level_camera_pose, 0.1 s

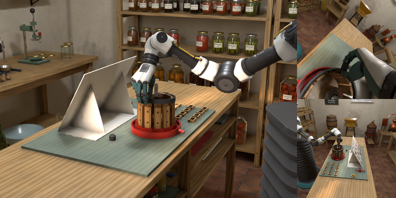R -7 466 1531, 1 100 1, -46 1 -89, 28, tips 14 24 124, 24 67 125, 7 68 125, -10 43 56, -22 42 51. Base. Camera 639, 0 29 96, 100 0 0
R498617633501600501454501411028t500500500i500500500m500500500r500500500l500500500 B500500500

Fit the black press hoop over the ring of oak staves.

R498616633501600501454502411013t503524492i499491498m499491498l501499500
